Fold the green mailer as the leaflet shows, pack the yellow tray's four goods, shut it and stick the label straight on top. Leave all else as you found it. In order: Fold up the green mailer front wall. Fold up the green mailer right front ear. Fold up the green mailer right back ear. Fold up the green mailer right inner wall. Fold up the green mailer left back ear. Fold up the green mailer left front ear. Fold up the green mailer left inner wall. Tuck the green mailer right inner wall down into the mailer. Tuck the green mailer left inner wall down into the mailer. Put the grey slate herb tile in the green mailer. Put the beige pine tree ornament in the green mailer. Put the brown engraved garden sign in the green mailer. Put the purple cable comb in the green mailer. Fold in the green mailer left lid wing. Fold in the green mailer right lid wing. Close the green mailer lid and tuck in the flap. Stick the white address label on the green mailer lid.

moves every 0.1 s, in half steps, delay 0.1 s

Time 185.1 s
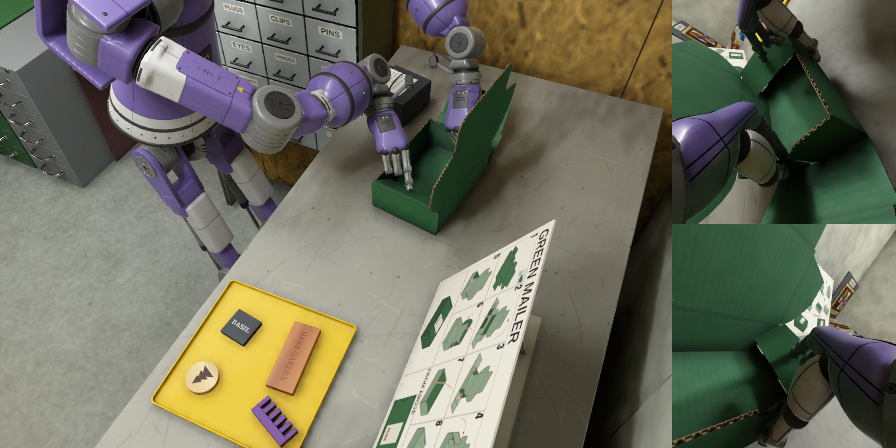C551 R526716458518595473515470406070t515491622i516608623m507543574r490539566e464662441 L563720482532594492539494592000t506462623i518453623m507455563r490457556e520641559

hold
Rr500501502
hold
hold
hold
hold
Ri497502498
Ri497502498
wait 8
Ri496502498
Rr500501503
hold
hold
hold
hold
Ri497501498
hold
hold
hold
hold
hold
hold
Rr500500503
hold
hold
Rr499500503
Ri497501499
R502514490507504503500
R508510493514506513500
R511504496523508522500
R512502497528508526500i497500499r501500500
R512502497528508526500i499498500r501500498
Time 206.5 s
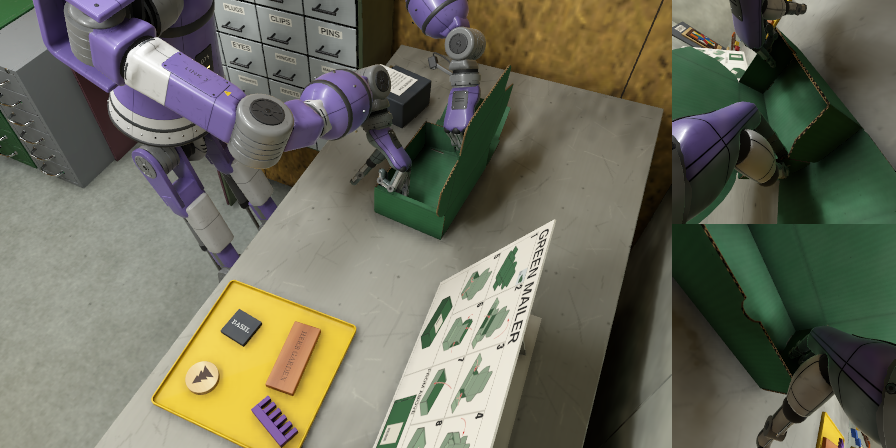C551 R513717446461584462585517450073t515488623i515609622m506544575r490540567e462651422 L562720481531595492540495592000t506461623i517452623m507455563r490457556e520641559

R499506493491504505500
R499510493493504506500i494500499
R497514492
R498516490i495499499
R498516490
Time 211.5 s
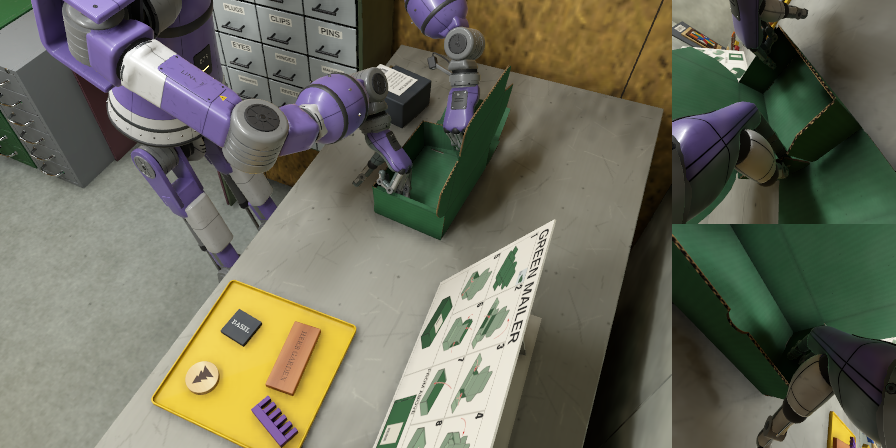C551 R514718446467588467584512447072t515488623i516605624m506544574r490540565e461653420 L562720481532594492540495592000t506461623i517452623m507455563r490457556e520641558

hold
Ri499501499r498502504
hold
Ri499502499r498503505
hold
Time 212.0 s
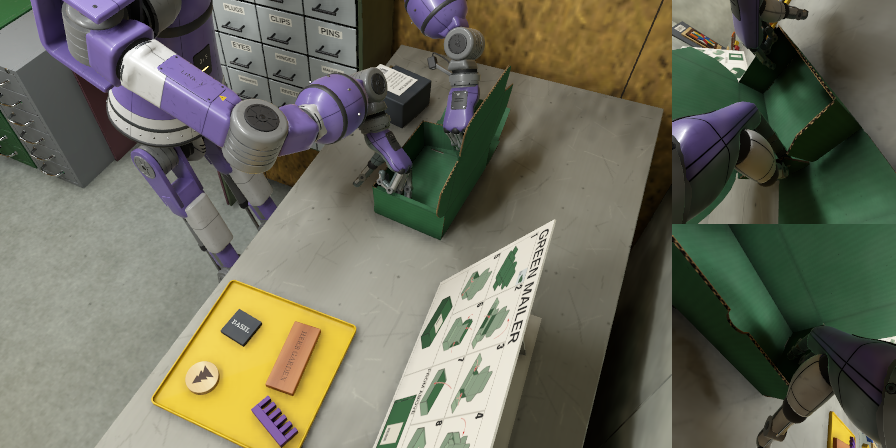C551 R514718446468589467584510446072t515488623i516606623m506544574r490540565e461653420 L562720481532594492540495592000t506461623i517452623m507455563r490457556e520641558

hold
Ri499500500
Rr498503505
Ri498499500
Ri498498500
Ri499496501
Ri499495501r498503506
Ri499494502
Ri498493502
Ri498492502
Ri498491502r497504506
Ri498491502
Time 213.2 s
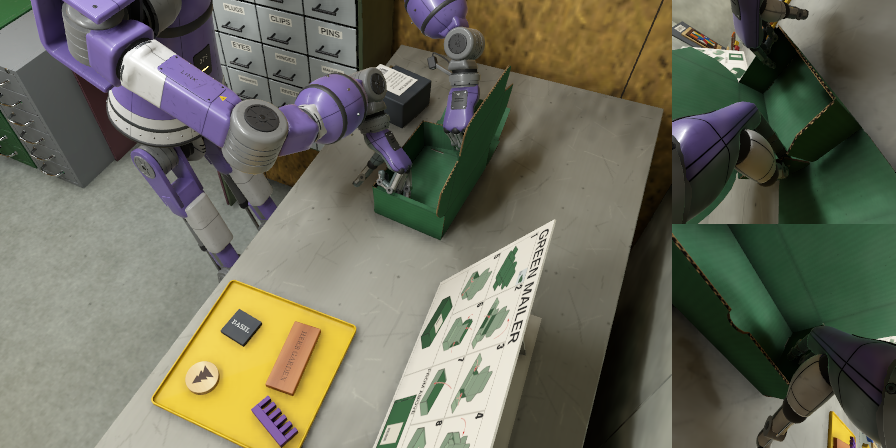C551 R514718446468589467584510446071t515488623i516604624m506544574r490540566e461653420 L562720481532594492540495592000t506461623i517452623m507455563r490457556e520641558

Ri498491502
Ri497490502
Ri497490502
Ri497490502
Ri497490502r498505506
hold
Ri496491501
R501536503
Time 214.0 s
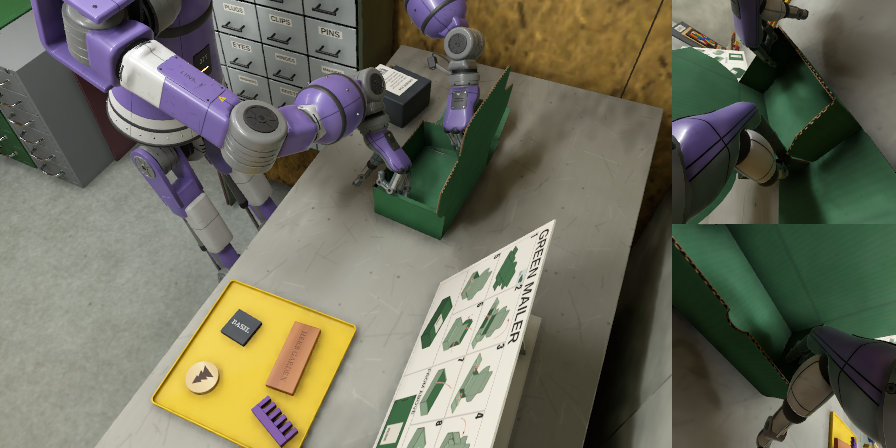C551 R514718446469589467584509446069t515488623i517600626m506544574r490540565e461653420 L562720481532594492540495592000t506461623i517452623m507455563r490457556e520641558

R501524503
R502514501r499504506
R503502499r499503505
R506496496505500513500
R515492487r500500501e506484501
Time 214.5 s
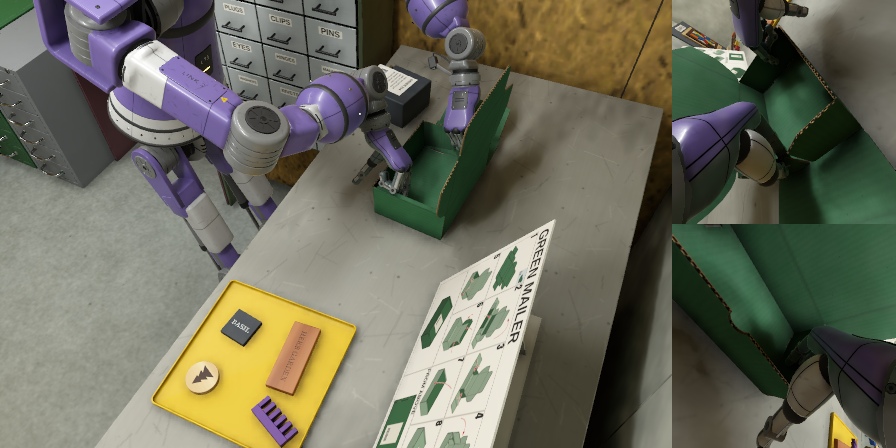C551 R514717447466589468584514448066t515488623i514595626m506544574r489544571e461653419 L562720481531595492540495592000t506461623i517452623m507455563r490457556e520641559

R522494481502502505500e506484501
R525500479i498501500r501498497e504490502
R525504479i497504499r501497496e503496503
R525506479i498505499e504496506
R525506479i498506499r501498497
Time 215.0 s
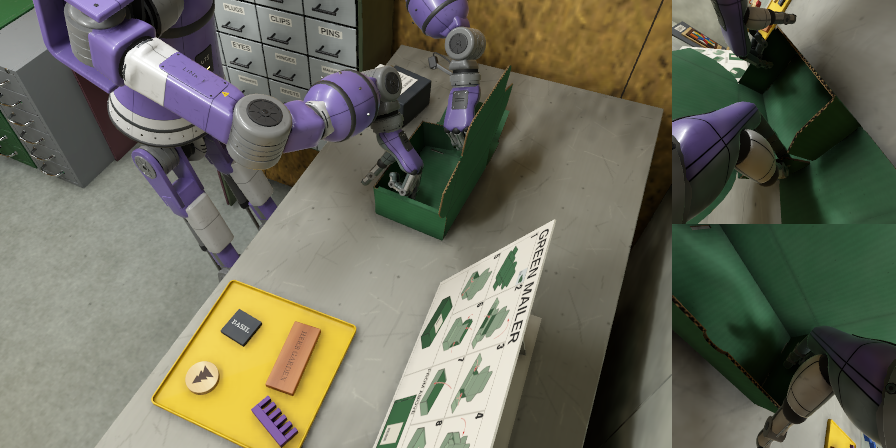C551 R519715443464588470584517448063t515488623i515589627m506544574r489541568e462650420 L562720481531595492540495592000t506461623i517452623m507455563r490457556e520641559

R525506479i498508499
R522508481i498507498
R514514489i498506498
R505518494t501502501i498506498
R502522496t502503501
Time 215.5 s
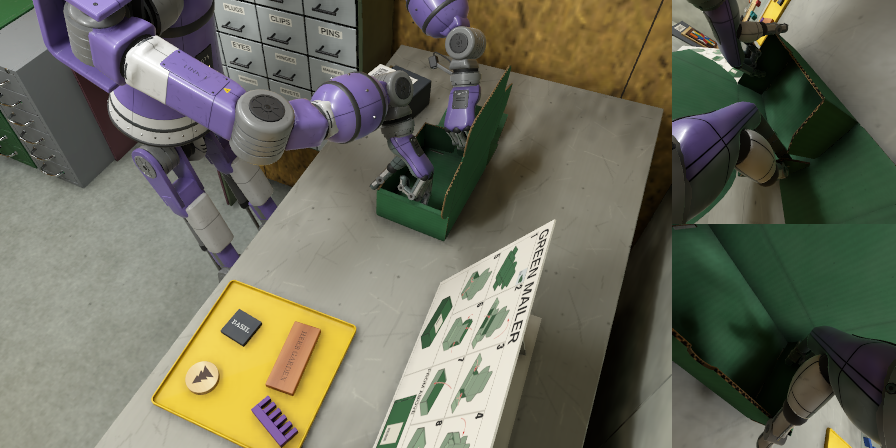C551 R523716440463588470584517448070t513485622i515596626m506544574r490540566e463649421 L562720482532595492540495592000t506461623i517452623m507455563r490457556e520641559

R500522496i499503499
R500524496t504506503
R500526496t504509503i500499500
R500532496t505510504
R497534497t506510504r499501501
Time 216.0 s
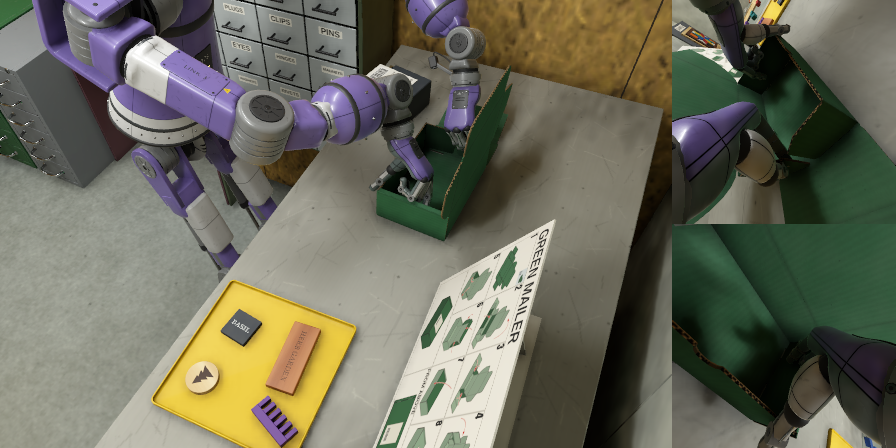C551 R524717440464588469584516448073t512484621i514599625m506544574r491540565e463650422 L562720482532594492540495592000t506461623i517452623m507455563r490457556e519641559

R497534497t507510504i500499501
Rt509513505i501498501
Rt509514505i501497501
Rt510516505
Rt510517505
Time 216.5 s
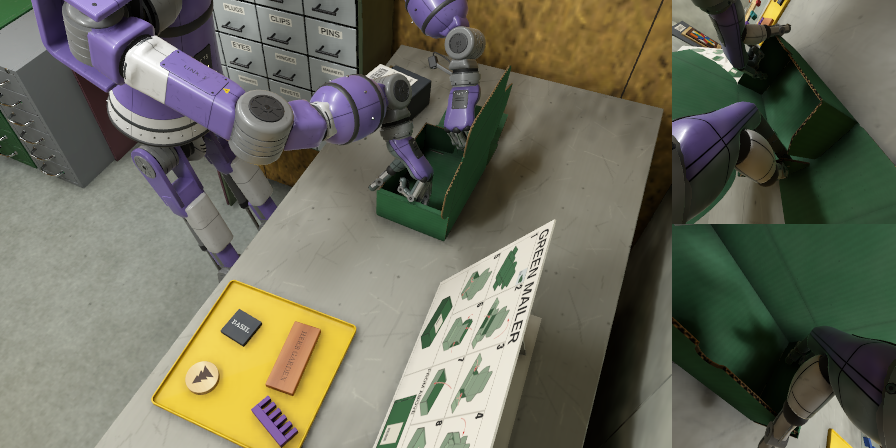C551 R523717440465588469584515448073t512483621i515597626m506544574r491540566e463651423 L562720482532594492540495592000t506461623i517452623m507455563r490457556e519641558

Rt510516505
Rt509515505
Rr498501501
Rt510518505i500500499
Rt511520506
Rt510519505i500501500
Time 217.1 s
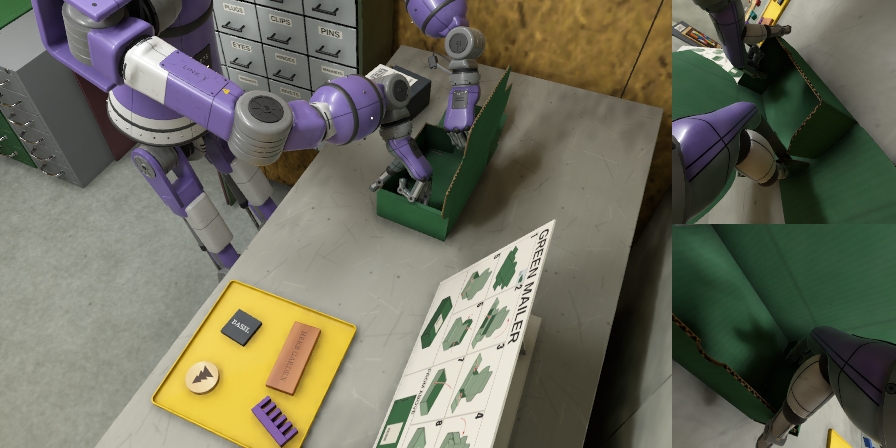C551 R523717440465588469584515448070t515485622i516596626m506544574r490541567e463651422 L562720482532594492540495592000t505461623i517452623m507455563r490457556e520641558

Rt509519505i499500501r499500500
hold
Ri500498500r500499500
Ri500499500
Ri500500499
Ri499507499r499499499
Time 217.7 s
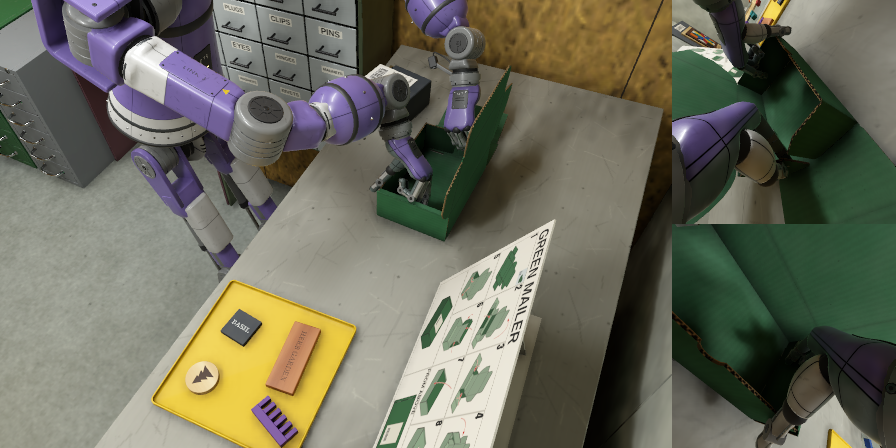C551 R523717440465588469584515448069t515486622i516596626m506544574r490540567e463651422 L562720482532594492540495592000t506461623i517452623m507455563r490457556e520641558

Ri499509498
Ri500507498
Ri500503499
Rr500500498
hold
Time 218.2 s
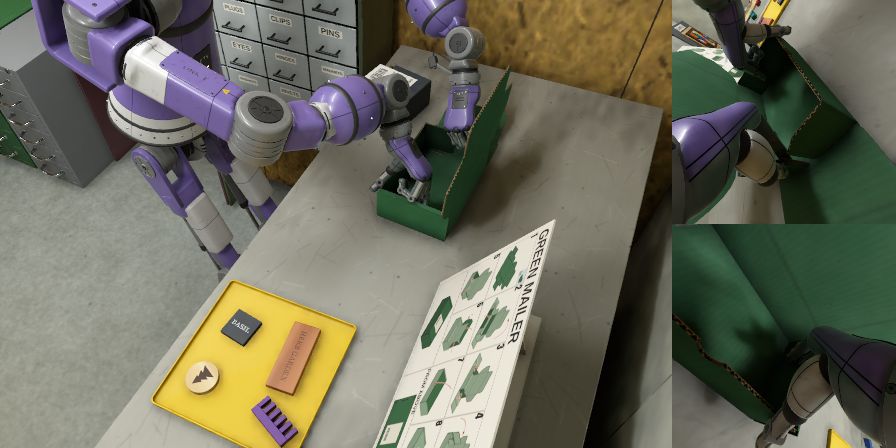C551 R523717440465588469584515448073t515485622i515603625m506544574r490540567e463651422 L562720482532594492540495592000t506461623i517452623m507455563r490457556e520641558

R501530494499500506500
R500526491497500507500
R500522491495500506500t509519505r499499498
R501516489495500506500i500503499
R501512487495498506500
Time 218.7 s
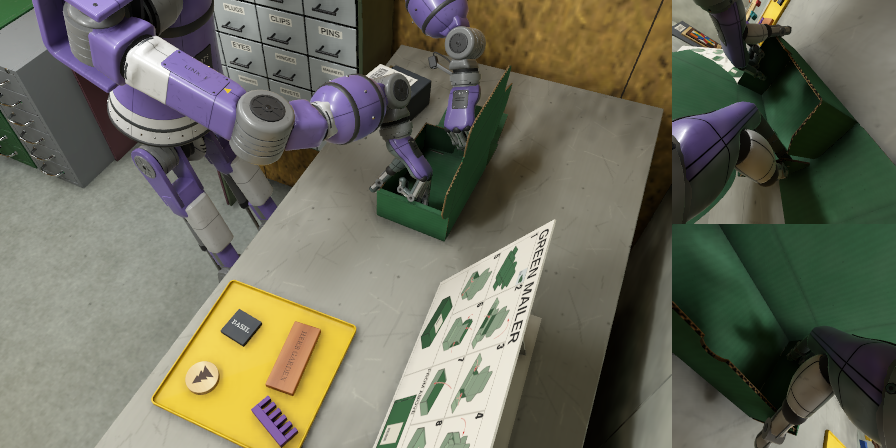C551 R523717440463587466585516450073t516486623i515604624m506544574r490540566e463651423 L562720482532595492540495592000t506461623i517452623m507455563r490457556e520641559

R502510486493498506500
Rt504512503
R503508493t502509502r500500501
Rt501508501r501500501
R505510494t500507501i498498500
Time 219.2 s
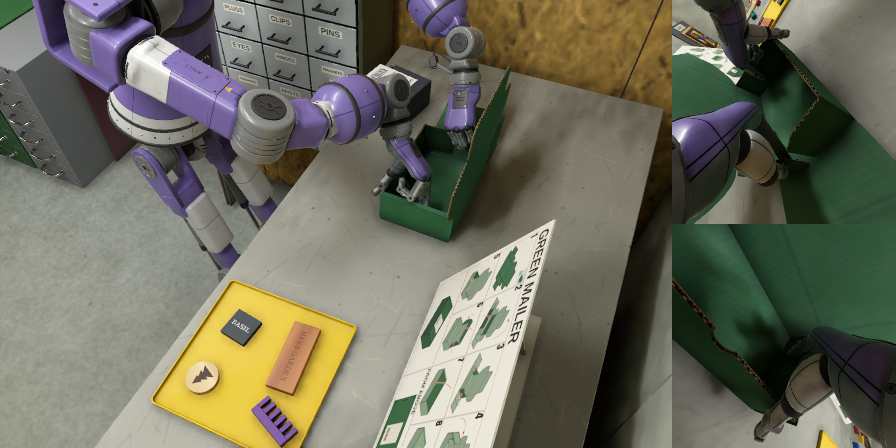C551 R522717439462585463586517451066t520495625i516608623m506544574r489540565e464650423 L563720482532595492540495592000t506461623i517452623m507455563r490457556e520641559

Rt499504501
Rt498501500
Rt498501500i498498501
Rt499501500i498497501
Rt499499500r500501501
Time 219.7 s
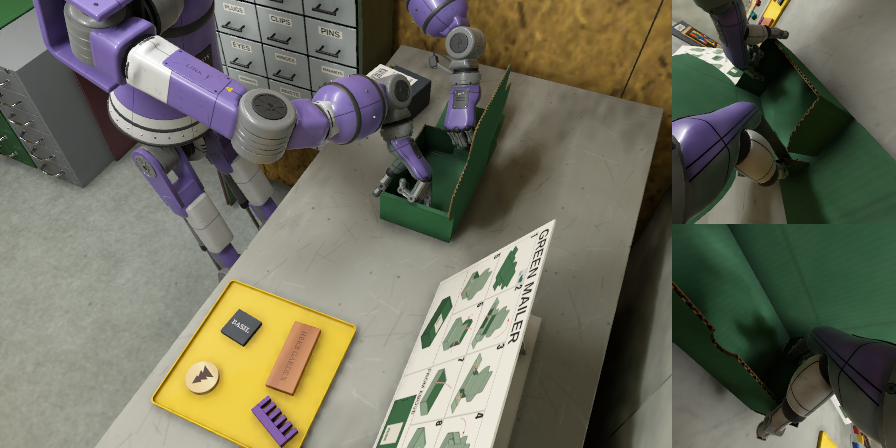C551 R523717439462585462586517451065t517495625i516607623m506544574r490540566e464650423 L563720482532595492540495592000t506461623i517452623m507455563r490457556e520641559

Rt499498499
Rt499499499i498497501
Rt499499499
Rt499497499
Rt499496499
Rt499496499i498498500
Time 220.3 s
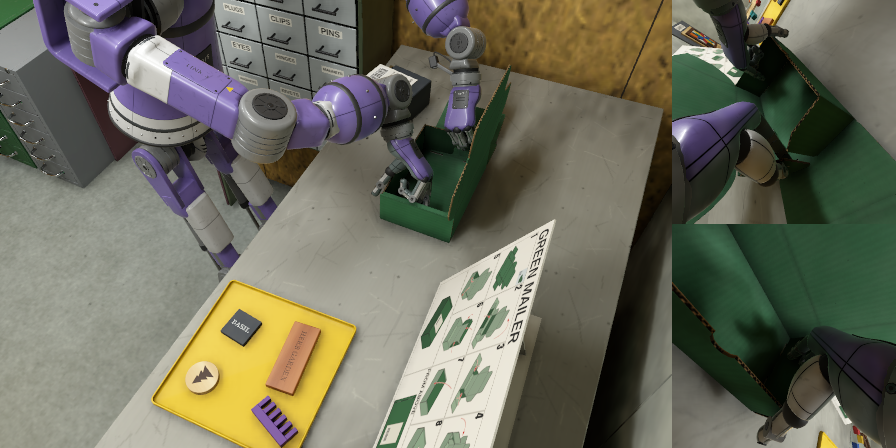C551 R523717439462584462586516451069t516491623i515605624m506544574r490540566e464650423 L563720482532595492540495592000t506461623i517452623m507455563r490457556e520641559

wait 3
Ri498501499r499500500
hold
hold
Ri497502499
Ri497503499
hold
Rr501500500
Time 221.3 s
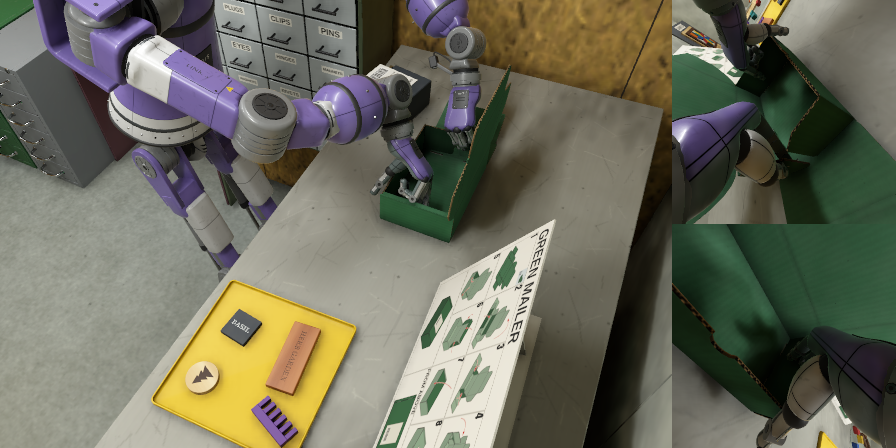C551 R523717439462585462586516451071t515488623i515604624m506544574r489540566e464650423 L563720482532595492540495592000t506461623i517452623m507455563r490457556e520641559

Ri498502499
hold
hold
hold
hold
Rr500499499
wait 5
Rr499500500
Ri499501499
Rr500501501
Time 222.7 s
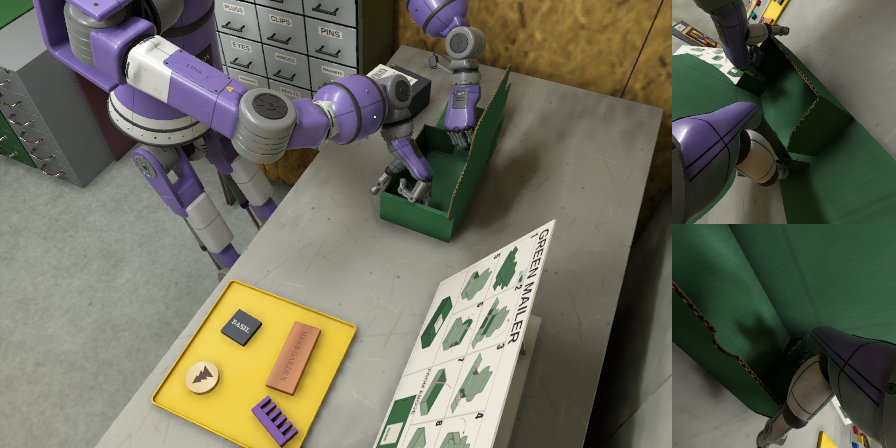C551 R523717439462584462586517451072t515488623i515606624m506544574r490540566e464650423 L563720482532595492540495592000t506461623i517452623m507455563r490457556e519641559

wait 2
Ri498499500
Ri499497501
Ri499495501
Ri499494502
Ri499493502
Ri499492502
Ri498491502
Ri498491502
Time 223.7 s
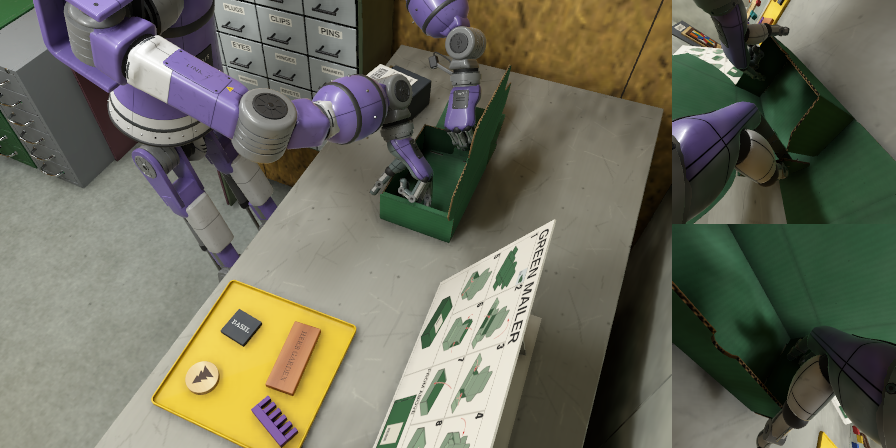C551 R523717439462584462586516451070t515488623i516602624m506544574r490540566e464650423 L563720482532595492540495592000t506461623i517452623m507455563r490457556e519641559

Ri498491502
Ri498491502
hold
Ri498493501
Ri498493501
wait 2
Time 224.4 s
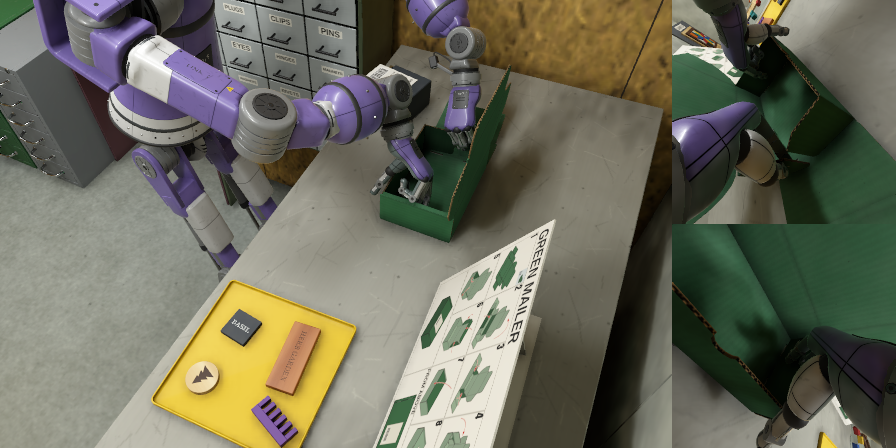C551 R523717439462585462586516451068t515488623i516597626m506544574r490540566e464650423 L563720482532595492540495592000t506461623i517452623m507455563r490457556e520641559

hold
Rr499500501
Ri497495501
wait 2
Ri497496500
Ri497497500r500501500
Ri497498500
Ri497499500r501501500
Rr501500500
Ri497500499
hold
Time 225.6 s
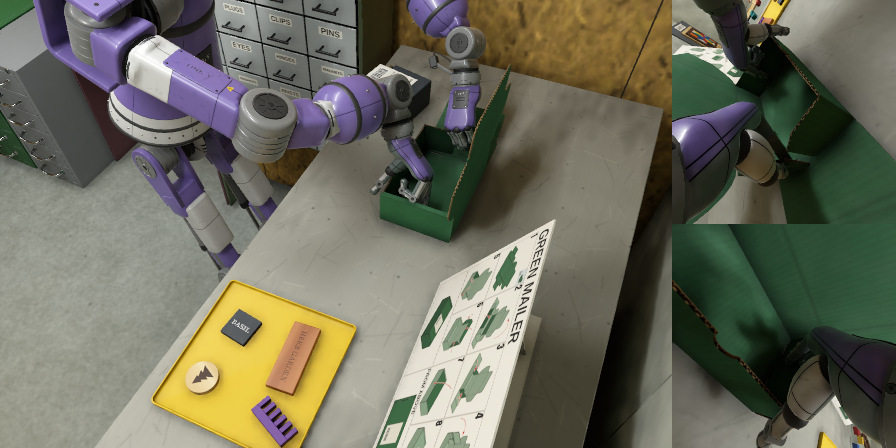C551 R523718439462584462586517451068t515488623i515597626m506544574r490541566e464650423 L563720482532595492540495592000t506461623i517452623m507455563r490457556e520641559

Ri497501499
hold
Ri498500500
hold
Rr500499499
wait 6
Ri498501499
hold
Rr499500500
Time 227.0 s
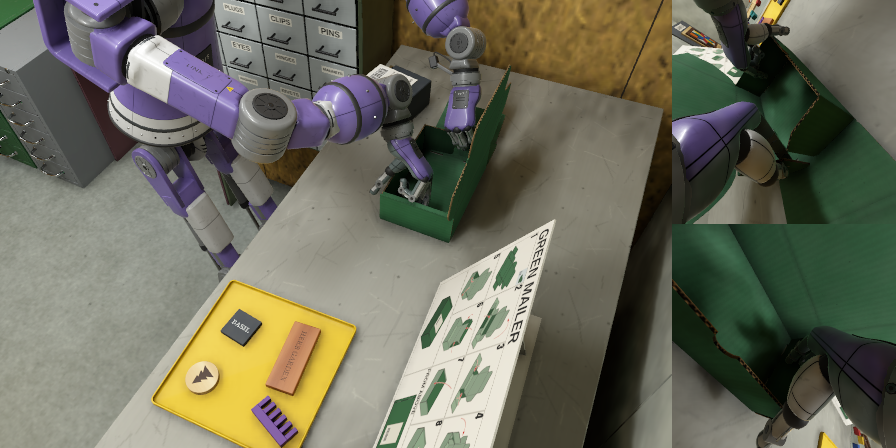C551 R523718439462585462586517451068t515488623i515597626m506544574r490540566e464650423 L563720482532595492540495592000t506461623i517452623m507455563r490457556e519641559

hold
Ri498500500
Ri498499500r500501501
Ri498498500
hold
Ri498497501
hold
Ri498496501r501501501
hold
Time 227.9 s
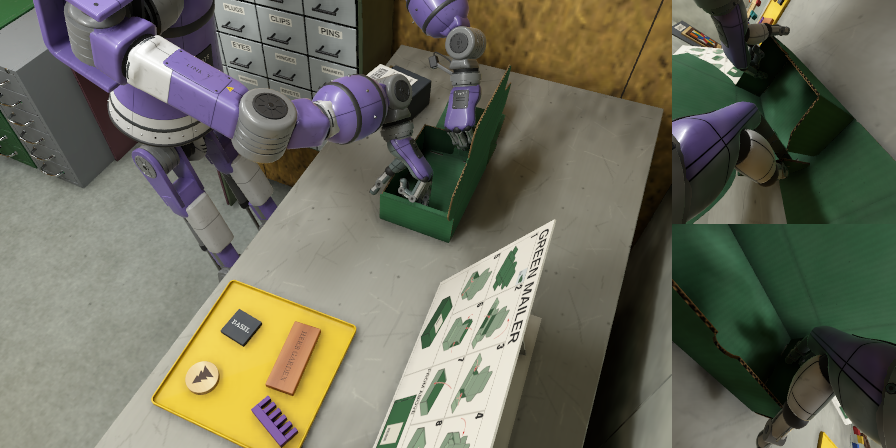C551 R523718439462584462586517451068t515488623i515597626m506544574r490541566e464650423 L563720482532595492540495592000t506461623i517452623m507455563r490457556e519641559

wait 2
R498510490503504499500i498498500
R496514489505504498500r500499500
R494518489i499499500
R492522488i499500500r499500500
R491526487
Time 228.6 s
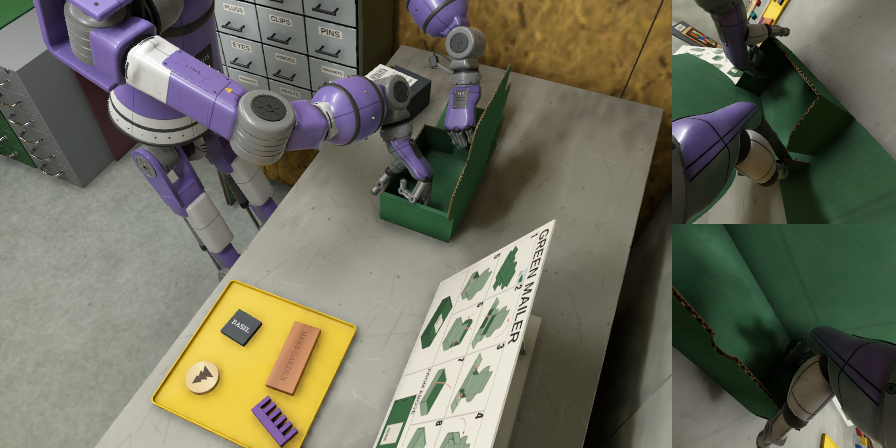C551 R523718439464586463586515451067t515488623i515595626m506544574r491540566e463650422 L563720482532595492540495592000t506461623i517453623m507455563r490457556e519641559

R489530486502504505500i499501499
R487534485i499502499
R485536484i499503499
R485536484504504506500
Rr499500501
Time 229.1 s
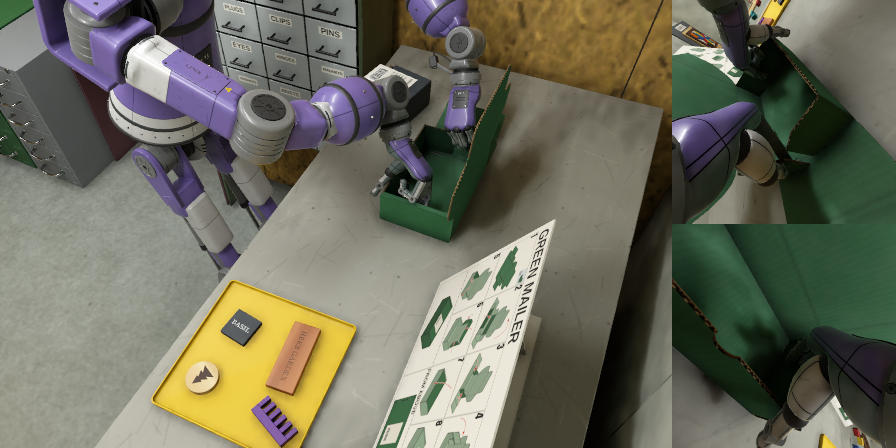C551 R523718439465585461587513452067t515488623i516596626m506544574r490540566e463651423 L563720482532594492540495592000t505461623i517452623m507455563r490457556e519641559

hold
hold
Ri498501500r499501500
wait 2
Ri497502499
hold
